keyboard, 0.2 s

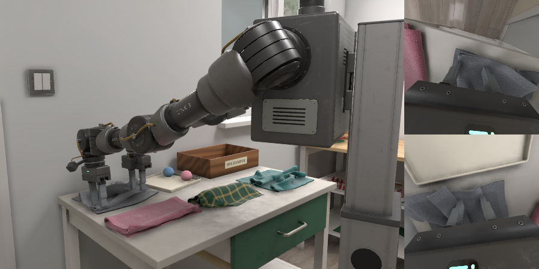R -242 389 1229, 5 100 -5, 83 -7 -56, 37. L -338 388 1061, 10 99 -10, -69 14 71, 50. Base. Camera 410, 0 15 99, 100 0 0

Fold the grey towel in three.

R> f1 L> x1
